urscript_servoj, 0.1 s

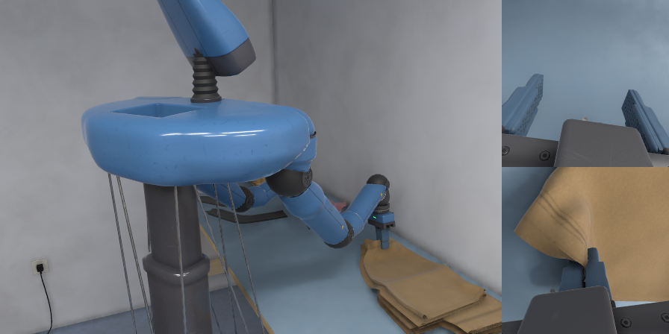R joints -2 39 69 -9 -111 29, 641 -224 56, -5 -15 -99, -49 -86 15, 7. L joints -3 44 56 35 -100 -86, 664 63 68, -5 -56 -83, -100 9 0, 93. Torso joints 627. Base. Camera -759 -823 788, 73 63 -28, 64 -76 -5
servoj([-0.0430, 0.6868, 1.1975, -0.1561, -1.9350, 0.5049]) # right
rq_move(235) # right
servoj([-0.0459, 0.7638, 0.9818, 0.6087, -1.7428, -1.5072]) # left
rq_move(4) # left
set_torso([0.627])
set_base([0.000, 0.000, 0.0000])

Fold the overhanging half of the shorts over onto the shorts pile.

servoj([-0.0177, 0.6389, 1.3434, -0.1661, -1.9789, 0.4688]) # right
rq_move(244) # right
servoj([-0.0461, 0.7640, 0.9806, 0.6082, -1.7418, -1.5076]) # left
